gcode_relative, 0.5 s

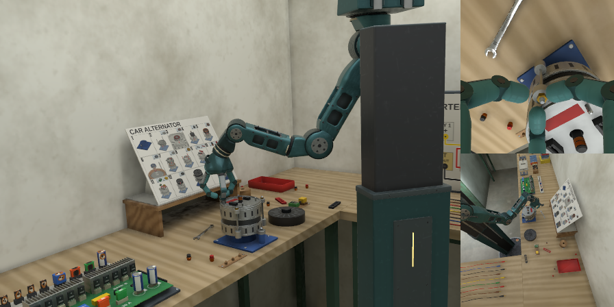R 195 479 133, 0 0 -100, -46 -89 0, 21, tips 0 -18 136, 17 10 137, -16 9 136. Base. Camera -1272 676 552, 97 -16 -18, -17 -98 -6

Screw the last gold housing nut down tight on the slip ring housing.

G91 G1 X-0.6 Y0.7 Z-4.1 A0.0 B0.2 C0.8 S17.9
M100 (thumb) 0.0 1.1 0.5
M100 (index) -1.0 -1.2 -0.4
M100 (middle) 1.2 -0.5 -0.4
M100 (base) 0.1 0.0 0.0
